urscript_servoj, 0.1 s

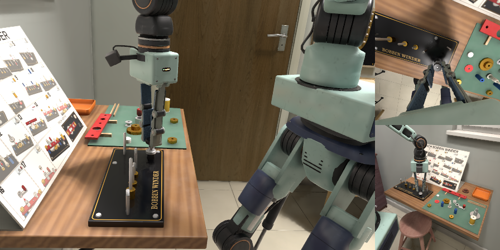R joints -36 52 -65 118 62 55 107, 443 -97 870, -1 1 -100, 16 -99 -1, 24. Torso joints 359. Base. Camera 689 492 1137, -46 -81 -35, -88 47 7
servoj([-0.6344, 0.9156, -1.1265, 2.0519, 1.0774, 0.9539, 1.8753])
rq_move(210)
set_torso([0.359])
set_base([0.000, 0.000, 0.0000])

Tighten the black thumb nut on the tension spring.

servoj([-0.6711, 0.9775, -1.1849, 2.0533, 1.1363, 1.0057, 2.3061])
rq_move(219)
set_torso([0.360])
